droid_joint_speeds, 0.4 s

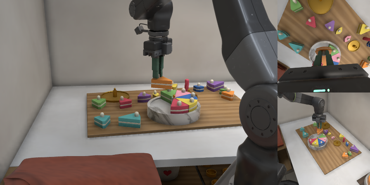R joints 25 43 74 0 63 -25, 534 -297 145, 0 0 -100, -1 -100 0, 13. Torso joints 445. Base. Camera -46 599 462, 56 -76 -34, -80 -59 0

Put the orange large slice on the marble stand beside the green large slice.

[-0.01, 0.02, -0.01, 0.00, -0.01, -0.03, 1.00, 0.000, 0.000, 0.000, 0.000]
